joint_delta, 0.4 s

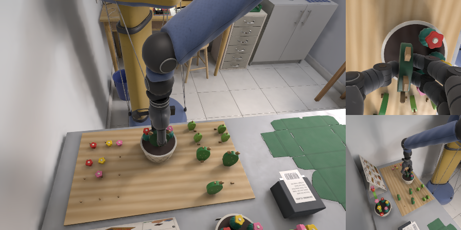R joints 94 27 121 117 59 -10 14, 273 -734 150, -1 2 -100, -45 89 2, 10, tips 0 -16 176, 15 17 177, -15 16 178. Torso joints 894. Base. Camera 411 -1126 740, -15 65 -75, 96 28 4

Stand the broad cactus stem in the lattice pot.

R489508514485499500506490t500519491i500485494m500484494 B500500500
